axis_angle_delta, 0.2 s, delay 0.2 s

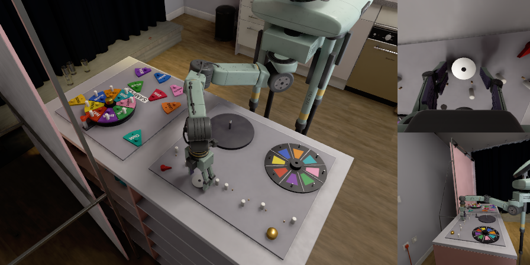R 796 1 42, 0 0 -100, -10 -99 0, 70. Base. Camera 1235 345 855, -54 -43 -72, -61 79 -1

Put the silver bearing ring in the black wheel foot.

position: 0.0 0.0 -1.3; rotation: 0.63 -0.72 -0.29 0.1
